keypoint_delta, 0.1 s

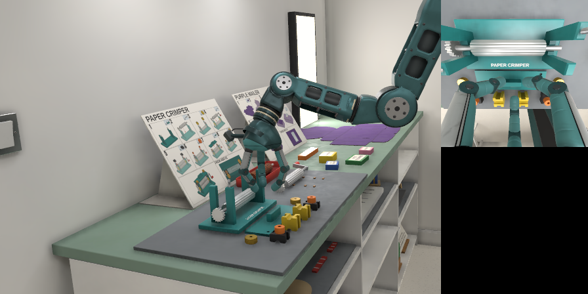R 85 320 1116, -1 100 0, 86 1 51, 36, tips 0 -27 152, 22 13 151, -23 13 151. Base. Camera 1277, -1 19 98, 100 7 0

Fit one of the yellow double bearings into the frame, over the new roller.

R546511487498501497505500502t500499501i503502501m499501501
